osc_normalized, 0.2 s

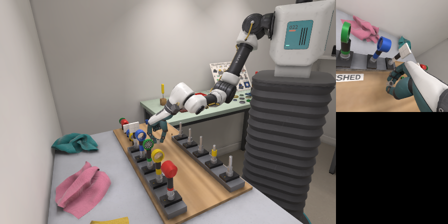R 493 -434 74, 0 0 -100, 43 -90 0, 10, tips 15 33 125, 24 59 125, 6 58 125, -10 43 56, -22 42 51. Base. Camera 1079 12 459, -78 -52 -34, -54 84 -4

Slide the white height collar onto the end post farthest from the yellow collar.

[-0.030, 0.011, 0.032, 0.000, 0.000, 0.000, 1.00, 0.000, 0.000, 0.000, 0.000, 0.000, 0.000, 0.000, 0.000, 0.000, 0.000, 0.000, 0.000, 0.000, 0.000, 0.000, 0.000, 0.000, 0.000]
